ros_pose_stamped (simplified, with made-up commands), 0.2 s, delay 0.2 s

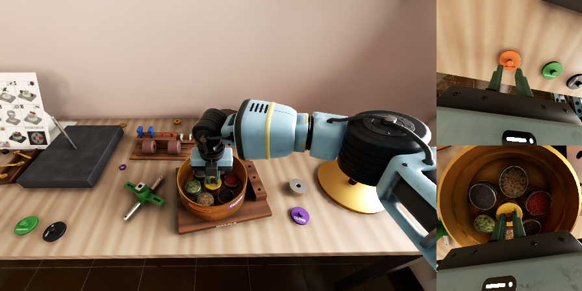R 509 17 74, 1 0 -100, 0 -100 0, 14. L 395 689 61, 0 1 -100, 0 -100 -1, 27. Base. Head 0 44. Camera 163 -1 554, 72 0 -69, 0 -100 0
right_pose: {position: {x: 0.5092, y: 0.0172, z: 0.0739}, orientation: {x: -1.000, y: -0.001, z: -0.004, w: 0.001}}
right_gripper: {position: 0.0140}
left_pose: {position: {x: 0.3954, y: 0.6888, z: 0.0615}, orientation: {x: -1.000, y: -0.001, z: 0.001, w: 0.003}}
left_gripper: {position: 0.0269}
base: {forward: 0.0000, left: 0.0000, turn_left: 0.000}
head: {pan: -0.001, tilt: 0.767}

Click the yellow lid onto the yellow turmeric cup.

right_pose: {position: {x: 0.5092, y: 0.0167, z: 0.0741}, orientation: {x: -1.000, y: 0.003, z: -0.004, w: -0.003}}
right_gripper: {position: 0.0262}
left_pose: {position: {x: 0.3975, y: 0.6893, z: 0.0616}, orientation: {x: -1.000, y: -0.001, z: 0.001, w: 0.003}}
head: {pan: 0.000, tilt: 0.767}
